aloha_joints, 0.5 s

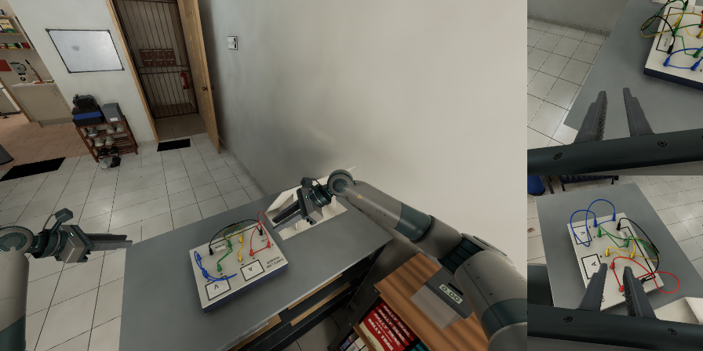R joints 50 45 -51 110 -91 68 -33, 573 -101 238, 7 69 -72, 100 -10 0, 28. L joints 13 32 22 110 63 -99 145, 579 425 206, 51 -43 -75, -65 -76 0, 28. Torso joints 845. Base. Camera 142 -8 766, 81 -8 -59, -10 -99 0
[0.225, 0.561, 0.382, 1.923, 1.095, -1.734, 2.531, 0.22, 0.864, 0.779, -0.893, 1.928, -1.589, 1.189, -0.578, 0.22, 0.845, 0.000, 0.000, 0.000]

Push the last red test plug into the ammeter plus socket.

[0.225, 0.562, 0.382, 1.924, 1.095, -1.734, 2.532, 0.22, 0.903, 0.779, -0.899, 1.935, -1.584, 1.235, -0.553, 0.22, 0.845, 0.000, 0.000, 0.000]
